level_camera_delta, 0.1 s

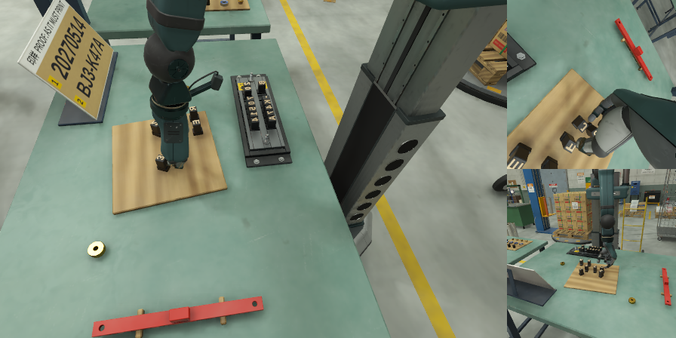R -153 486 411, -27 82 50, 6 54 -84, 22, tips 15 21 124, 15 72 125, 6 43 74. Base. Camera 555, 3 80 60, 100 -4 0

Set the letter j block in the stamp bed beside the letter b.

R500521500500500500499t500502500i500498500m500500500 B500500500
